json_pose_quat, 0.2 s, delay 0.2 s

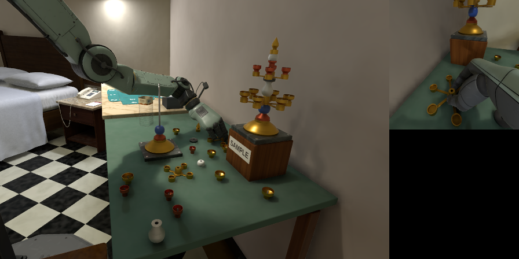R 687 314 18, 54 19 -82, 33 -94 0, 4, tips 20 39 148, 21 73 150, 8 52 81, -13 49 72. Base. Camera 493 -496 366, 9 93 -37, 100 -8 5
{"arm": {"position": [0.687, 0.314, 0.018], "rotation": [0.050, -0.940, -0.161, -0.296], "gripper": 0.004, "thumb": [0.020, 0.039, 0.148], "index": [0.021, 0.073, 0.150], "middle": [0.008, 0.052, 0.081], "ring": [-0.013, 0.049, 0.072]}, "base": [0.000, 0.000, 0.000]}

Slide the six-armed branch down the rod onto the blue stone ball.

{"arm": {"position": [0.682, 0.314, 0.031], "rotation": [0.056, -0.936, -0.183, -0.295], "gripper": 0.000, "thumb": [0.020, 0.045, 0.147], "index": [0.022, 0.067, 0.149], "middle": [0.009, 0.053, 0.077], "ring": [-0.013, 0.051, 0.068]}}
